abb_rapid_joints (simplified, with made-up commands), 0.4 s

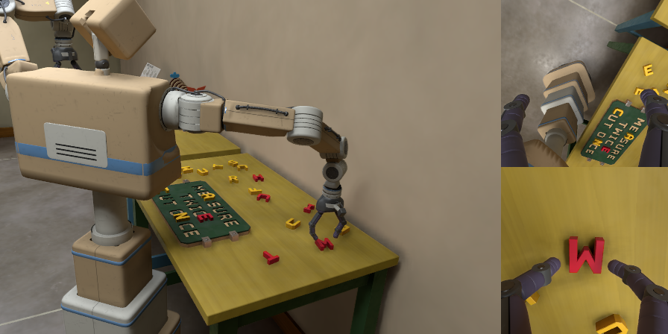R joints 90 81 -123 70 -58 11 -40, 250 -650 24, 0 0 -100, -53 85 0, 55, tips 0 -36 146, 0 36 146. L joints 165 37 -145 102 -84 51 -69, 322 382 403, 0 0 -100, 95 -31 0, 126, tips 0 75 146, 0 -74 147. Torso joints 590. Base. Camera -952 -719 701, 90 26 -36, 29 -95 5
T_ROB_R: MoveAbsJ [90.1,81.3,-123.3,69.8,-57.9,11.0,-40.1], v10, fine, tool0;
T_ROB_R: g_MoveTo 55.4;
T_ROB_R: Set_thumb [0.0,-36.5,145.9];
T_ROB_R: Set_index [0.0,35.5,146.4];
T_ROB_L: MoveAbsJ [164.8,36.6,-145.4,101.8,-84.4,51.2,-69.3], v10, fine, tool0;
T_ROB_L: g_MoveTo 126.1;
T_ROB_L: Set_thumb [0.0,74.6,146.0];
T_ROB_L: Set_index [0.0,-74.1,146.5];
Set_torso [589.6];
Set_base [0.0,0.0,0.0];

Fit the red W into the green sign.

T_ROB_R: MoveAbsJ [89.2,81.4,-123.2,70.3,-56.6,10.6,-39.5], v10, fine, tool0;
T_ROB_R: g_MoveTo 55.9;
T_ROB_R: Set_thumb [0.0,-36.4,145.9];
T_ROB_L: MoveAbsJ [164.8,36.5,-145.4,101.8,-84.4,51.2,-69.3], v10, fine, tool0;
Set_base [0.0,-0.3,0.0];
